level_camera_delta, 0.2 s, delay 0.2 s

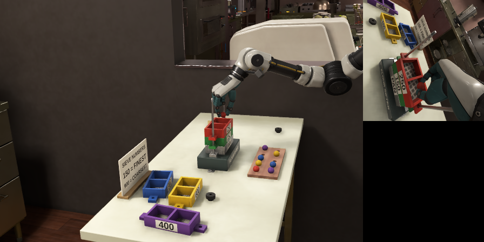R 133 441 1450, -6 99 13, -92 -1 -40, 9, tips 15 29 124, 15 62 125, 7 45 63, -10 42 56, -22 41 51. Base. Camera 1375, -1 31 95, 100 5 0

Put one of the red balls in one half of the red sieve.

R493540510501500500491t501511497i502489496m500500500r500500500l500500500 B500500500
